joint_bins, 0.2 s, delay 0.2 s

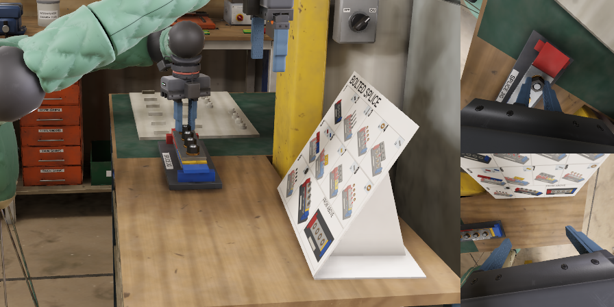R joints 162 73 -134 87 -74 116 -170, 605 -712 332, 0 0 -100, 0 -100 0, 110. L joints 94 5 -78 105 -83 101 -156, 568 -236 78, 0 0 -100, 97 23 0, 23. Torso joints 478. Camera 164 -1978 581, 27 91 -30, 96 -28 3

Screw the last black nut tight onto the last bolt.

128 128 128 128 128 128 128 255 128 128 128 128 128 128 127 79 128
